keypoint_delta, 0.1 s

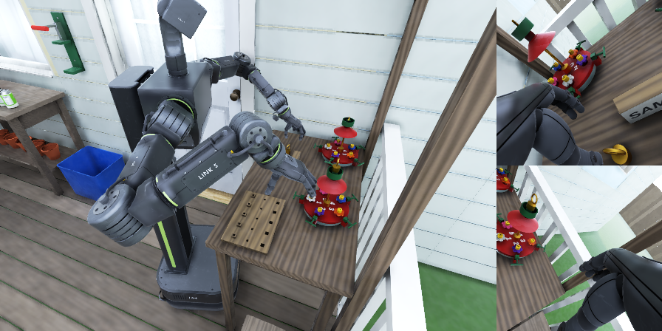R 97 433 450, 0 100 0, 99 0 11, 81, tips 13 -10 103, 18 89 104, 3 90 105, -11 90 102, -24 88 86. L 220 677 1075, 1 100 0, -99 1 17, 54, tips 13 -6 104, 20 -72 105, 5 -72 105, -9 -34 55, -18 -33 50. Base. Camera 774, 0 62 78, 100 0 0

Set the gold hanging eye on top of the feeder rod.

R500500500t500500500i500500500r500500500 L479519504495499503503500496t500500500i500500500m500500500r500500500l500500499 B500500500
